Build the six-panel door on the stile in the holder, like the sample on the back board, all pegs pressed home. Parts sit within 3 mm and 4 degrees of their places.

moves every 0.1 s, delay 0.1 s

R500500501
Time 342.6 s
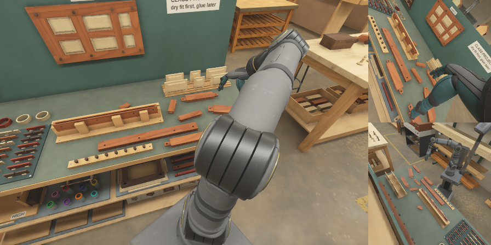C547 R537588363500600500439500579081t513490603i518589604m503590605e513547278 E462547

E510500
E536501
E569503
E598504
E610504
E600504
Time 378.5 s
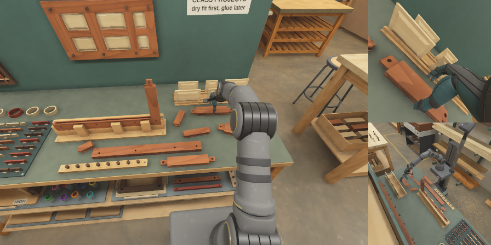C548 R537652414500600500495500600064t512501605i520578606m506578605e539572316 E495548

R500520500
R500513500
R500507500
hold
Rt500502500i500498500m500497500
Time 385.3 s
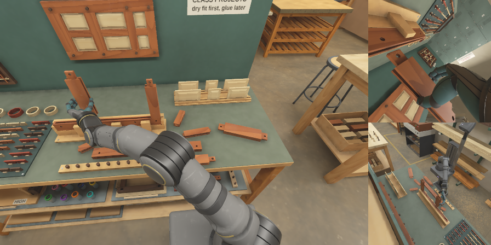C548 R401608376490495599401502490042t512511604i520566605m506565605e492574293 E495548

R502504500
R501505500502500500500
R501506500
R501507501
R501507501t501514499i500493500
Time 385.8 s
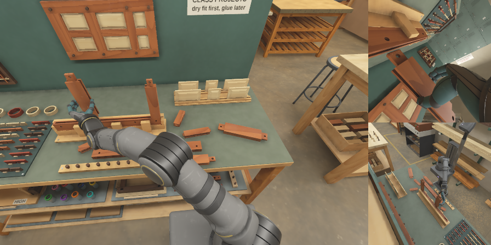C548 R401610376490492599401502490042t512511604i520566605m506565605e491575294 E495548

R501508500
R501507500
R501507500
R501507500
R501507501
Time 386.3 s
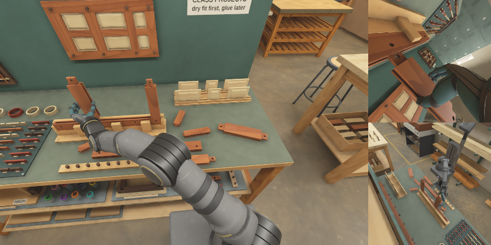C548 R401614376490492599401502490042t512511605i520566605m506565605e490577294 E495548

R501507501e501504505
R501509501
R501499501500500500500e500500499
Rt504514498m500492498
hold
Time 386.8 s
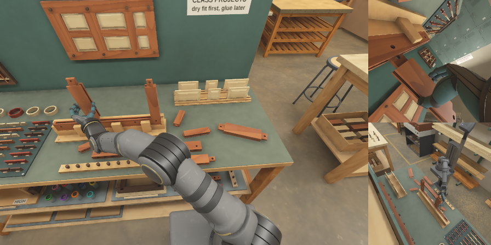C548 R400614376490491599401502490042t511511605i520566606m505565605e490578295 E495548

hold
hold
hold
R502496500
R502492500
R502488501500500500500
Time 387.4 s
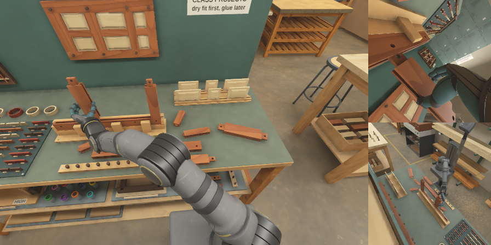C548 R401613376490492599401502490042t513511605i520566606m505565605e490577294 E495548

R501486501
R501486501
R501487500
R501491500
hold
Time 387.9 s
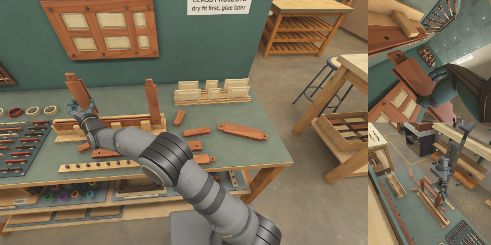C548 R401608376490492599401502490042t514511605i520566606m505565605e491575293 E495548

hold
hold
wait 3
R501499500499500499500
R501498500497499498500
R501499500497499498500
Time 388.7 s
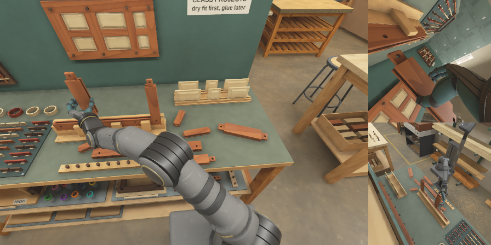C548 R401608376489493599401503490042t514511605i520566606m505565605e492574293 E495548

R502502501497499498500t499514498i500493499
R502505501
R501506501
R501507500
R501507500
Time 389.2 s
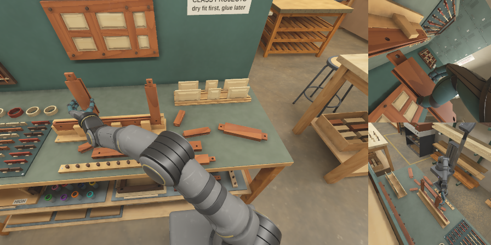C548 R401610376489495599401504489042t513511604i520566605m505565605e492574294 E495548

R501507500
R501507500
R501507500
R501507500
R501507500
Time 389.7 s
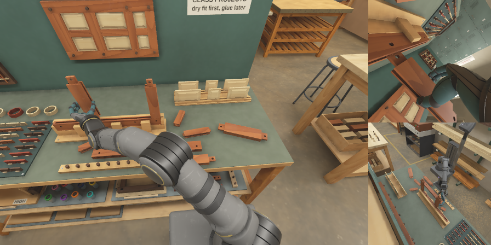C548 R401613376489495599401504489042t513511604i520566605m505565605e491576294 E495548

R501507500
R501508501
R501509501
R501499501t503514498
hold
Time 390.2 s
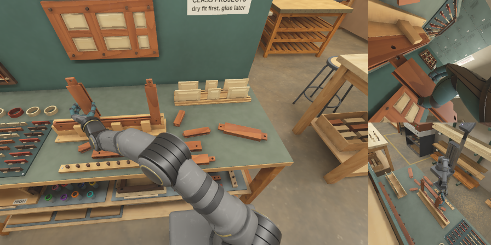C548 R400614376489494599401504489042t510511604i520566605m504566605e490577295 E495548

R502497501
R502498501500500500500
hold
hold
R501495500
R501491500
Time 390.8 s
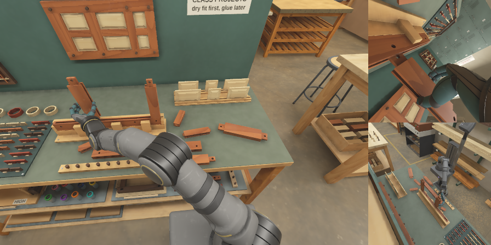C548 R401614376489495599401504489042t513511604i521566605m505565605e491576294 E495548

R501486500
R501484500
R501484500
R501485500
R501490500
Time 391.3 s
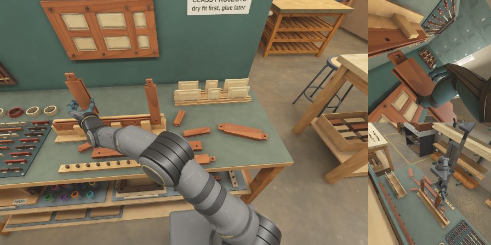C548 R401608376489495599401504489042t514511604i521566605m505565605e492574293 E495548

hold
R501497501
hold
hold
hold
hold
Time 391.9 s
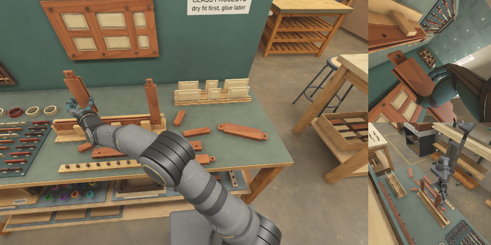C548 R401607376489495599401504489042t514511604i521566605m505565605e492573293 E495548

hold
R501498500499500500500
R501500500
R501502500499501500500
R501505501
R501506501
R501507501
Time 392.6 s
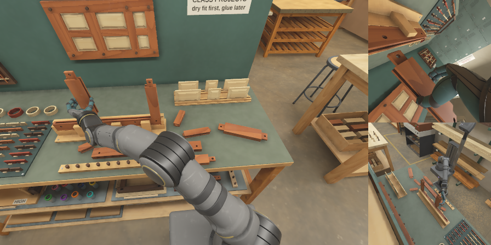C548 R401608376489496599401504490042t514511604i521566605m505565605e492574293 E495548

R501507500
R501507500
R501507500
R501507500
R501507500
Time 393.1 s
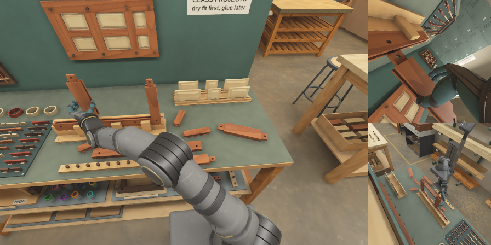C548 R401611376490496599401504490042t514511604i521566605m505565605e491575293 E495548

R501507500
R501507500
R501507500
R501507501
R501505501
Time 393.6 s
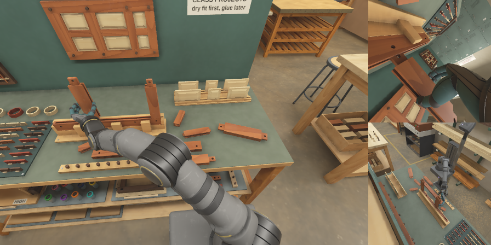C548 R401614376490496599401504490042t514511604i521566605m505565605e490576294 E495548

hold
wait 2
R501501500
R501503500
R501505500500499500500
R501507500
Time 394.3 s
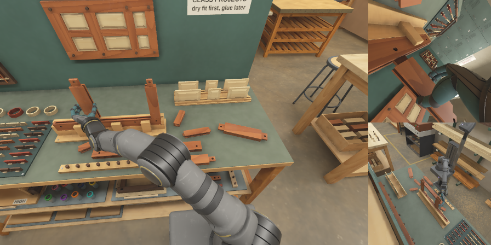C548 R401616376489496599401504490042t514511604i521566605m505565605e490577294 E495548

R501507501
R501507501
R501507501
R501505500500499500500
hold
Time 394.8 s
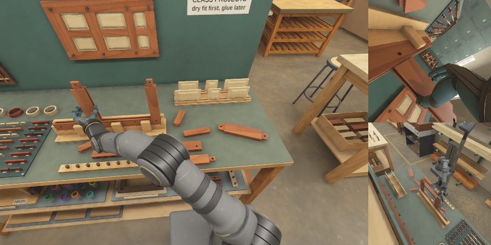C548 R401619376489496599401504489042t514511604i521566605m505565605e490578295 E495548

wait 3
R501500501t500508499i499496499m500496499
R501499500500500500500t500501500i500499500m500499500
R501498500t500499500i500501500m500501500
R502497500t500499500i500502500m500502500
Rt500499500i500502500m500503500
R502497499t500498500i500503500m500503500
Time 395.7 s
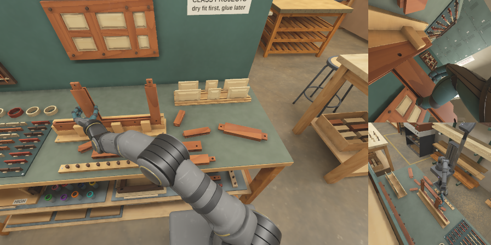C548 R401618376488495599401504488047t513508604i520568605m505567605e490578295 E495548

R502498492t500493500i500508500m500509500
R503500483499499499500t500498500i500503500m500504500
R509505472496497493500i500502500m500502500
R515510464491495486500
R523517463485491476500
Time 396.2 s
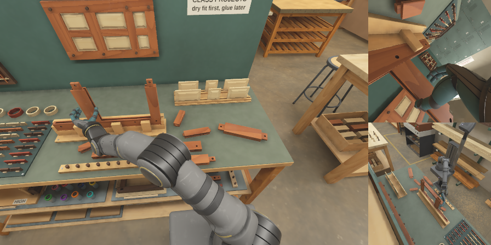C548 R402619370486498599401507486055t513505604i520573605m505573605e492573292 E495548

R528522464480488469500m501500500
R533524464477485465500
R538523463476484464500
R544520458475482465500
R550517454475480465500
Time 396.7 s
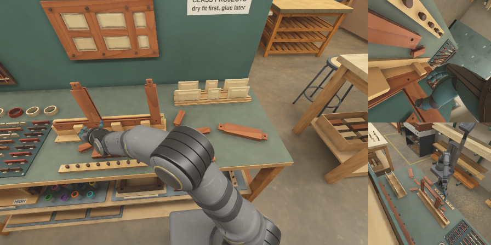C548 R413629355475531592416540464054t513506604i520573605m506572605e503560286 E495548

R556514450474478466500e532479493
R559511449474476467500e528483492
R561508451472476469500
R561507456470475471500
R561505463468476473500
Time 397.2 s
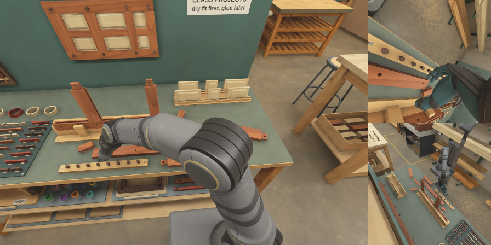C548 R434635335474571566454551427054t513506604i520573605m506572605e514553284 E495548

R561505469467476475500
R559504475466476476500
R557504480466478478500
R549504486470481481500
R540503491475485484500
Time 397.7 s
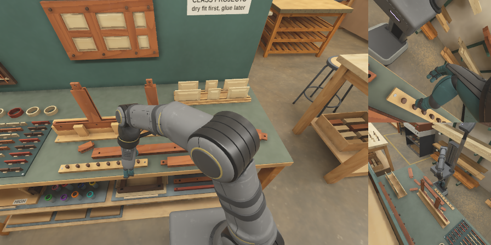C548 R458639322488597522495522403054t513506604i520573605m506572605e514556291 E495548

R528502494482489489500
R519501497488493492500
R511501498493496496500
hold
hold
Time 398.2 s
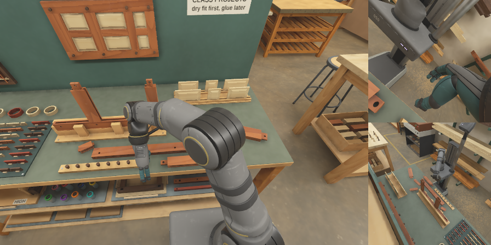C548 R467639319500600501509501400054t513506604i520573605m506572605e513559295 E495548

hold
hold
B501496500
B506486500
B512472500
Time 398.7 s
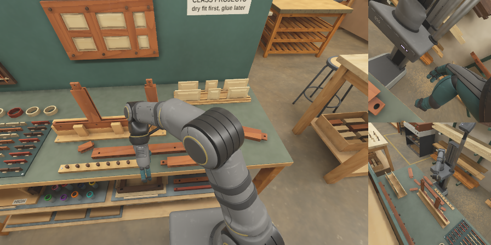C548 R469640320500600500509500400054t513506604i520573605m506572605e514559296 E495548

B517458500
B520448500
B522444501
B522445501
B520452500
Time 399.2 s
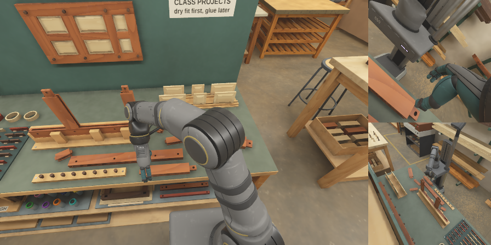C549 R474641321500600500508500400054t513506604i520573605m506572605e518561296 E495548

B515463500
B509477500
hold
hold
hold
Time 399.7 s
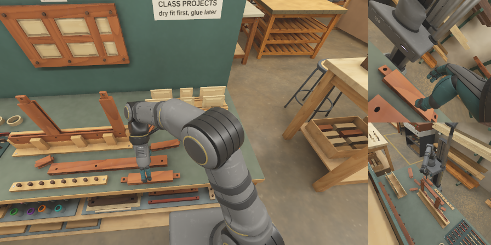C549 R468640318500600500508500400054t513506604i520573605m506572605e512560294 E495548

hold
hold
hold
hold
R501506501
R502512501
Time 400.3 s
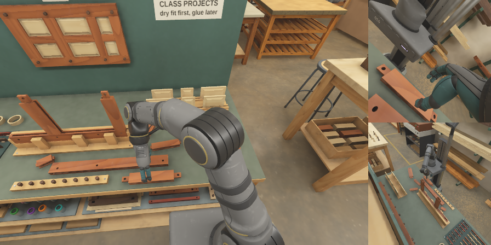C548 R470640322500600500507500400054t513506604i520573605m506572605e514559298 E495548

R502520502
R503524502
R502523502
R502518502
R501511501
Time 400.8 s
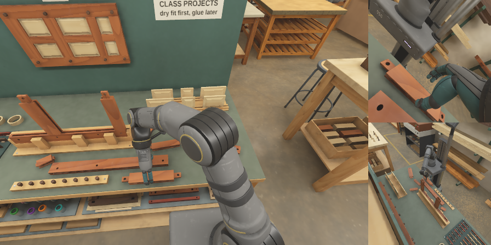C548 R471649323500600500507500400054t513506604i520573605m506572605e513562300 E495548

hold
hold
hold
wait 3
R501507501
R501515501
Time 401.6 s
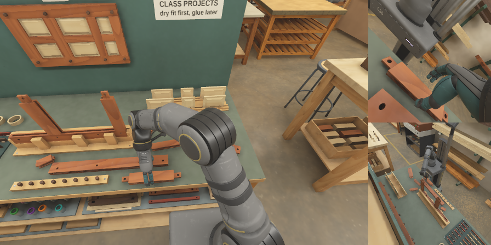C548 R471650323500600500507500400054t513506604i520573605m506572605e512562301 E495548

R501520501
R501519500
R501513500
hold
hold
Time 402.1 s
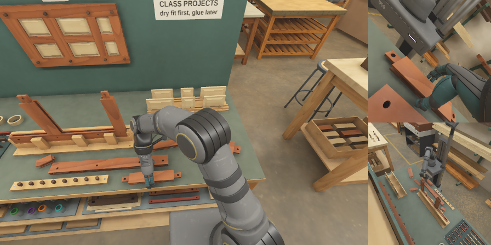C548 R471656323500600500507500400054t513506604i520573605m506572605e511565303 E495548

Rt500504500i500497500m500497500
Rt500506500i500495500m500495500
Ri500495500m500495500
Rt500505500i500495500m500495500
Rt500504500i500495500m500495500
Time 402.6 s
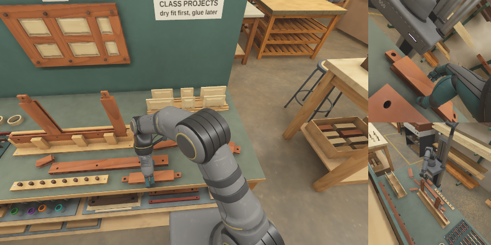C548 R471657323500600500507500400042t513512604i520567605m506566605e511565303 E495548

Rt499504500i500495500m500495500
Rt499504500i500495500m500495500
Rt500504500i500495500m500495500
Rt500499500i500495500m499500500
Rt500504499i500498499m500498499
Rt501510498i499497499m500496498
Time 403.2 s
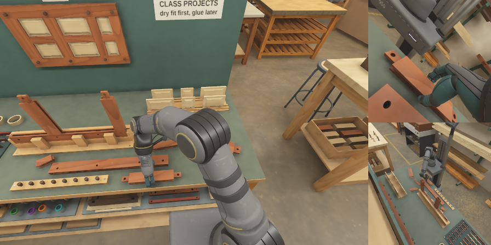C548 R471656323500600500507500400035t512513604i520561605m505562605e511565303 E495548

Rt501516497i499495499m500493498
Rt501514498
Ri499493499
hold
hold
R501490500
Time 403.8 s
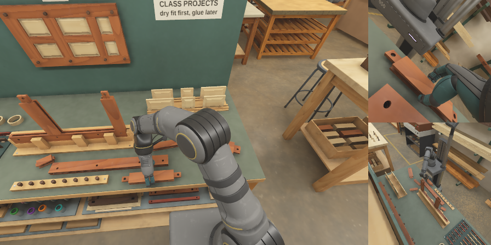C548 R471656323500600500507500400032t513516604i520561605m506561605e511565303 E495548

R499480501501502501500
R489470506507508506500
R477466512514516511500
R464466518522524517500
R457469522526529520500
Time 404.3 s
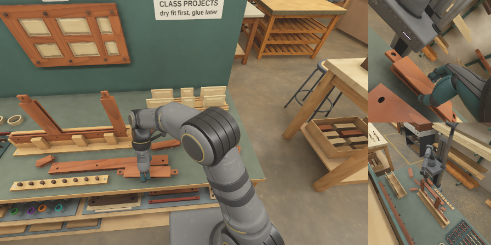C548 R465647326492599513493512401032t513516604i520561605m506561605e515559298 E495548

R452471524529531522500
R451472526530532523500
R449472528530532525500
R448471530531531526500
R448468533531528528500
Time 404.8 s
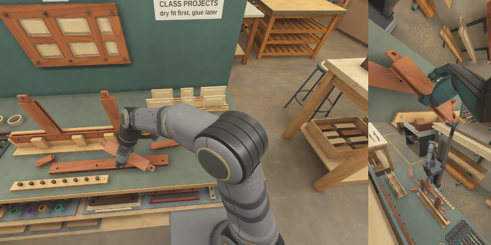C548 R442634340479577561442540429032t513516604i520561605m506561605e519552287 E495548

R447465535532526529500
R448461534531524532500
R449458531531522533500
R453454525530520535500e476508494
R456452520530519536500e473511498
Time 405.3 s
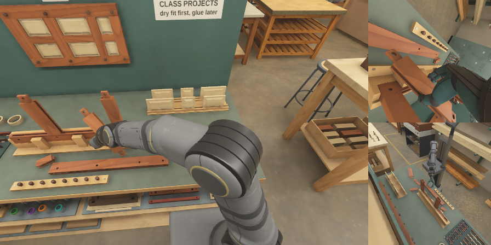C548 R422618353479535591410529468032t513516604i520561605m506561605e514553283 E495548

R460453520529518536500
R464458522526517534500
R474476527519512525500
R484494529512507515500
R494508525
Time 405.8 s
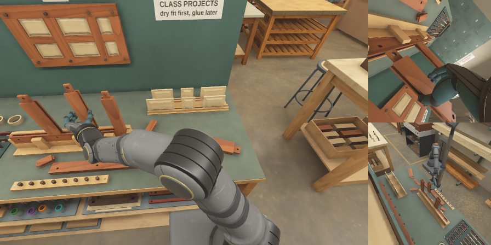C548 R411605362490503599401502490032t513516604i520561605m506561605e502561286 E495548

R498512516
R500509507
hold
hold
hold
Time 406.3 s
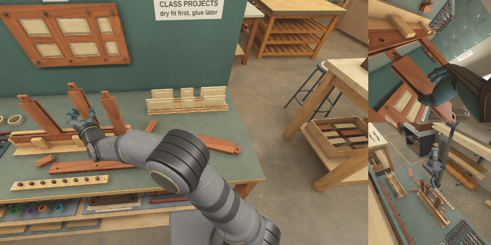C548 R411608366491501600400500491032t513516604i520561605m506561605e500564289 E495548

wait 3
R501500501501500500500
R500501501503500500500
R500503501503500499500
R500505500
R501506500
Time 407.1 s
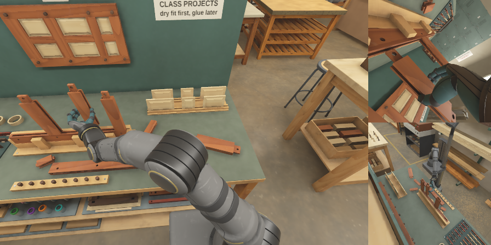C548 R410609366491498600400501491032t513516604i520561605m506561605e499565289 E495548

R501507500501500500500t500513498i500494499
R501507501
R501508501
R501507501
R501507501
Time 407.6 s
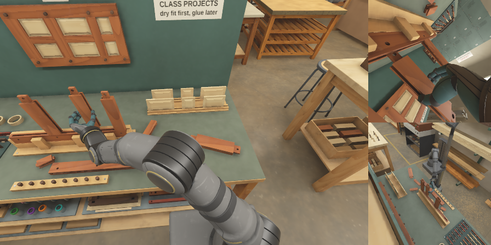C548 R410612366491497600400501491032t513516604i520561605m506561605e498566290 E495548

R501507500
R501507500
R501507500
R501507500
R501508501
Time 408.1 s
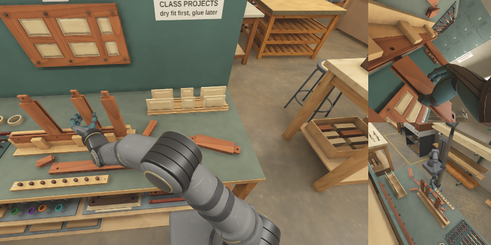C548 R410615366491497600400501491032t513516604i520561605m506561605e496567290 E495548

R501507501
R501506501
hold
hold
hold
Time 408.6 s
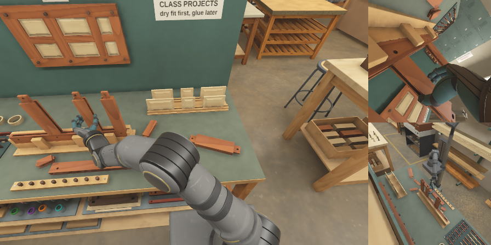C548 R410617366491497600400501491032t512516604i520561605m505561605e496568291 E495548

R501500500t500506499i500497499m500497499
R501499500t501500500i500501500m501500500
R501498500500500500500t500499500m500501500
R501497501t500499500i500502500m500502500
Rt500498500i500502500m500503500
R502497499t500497500i500503500m500504500
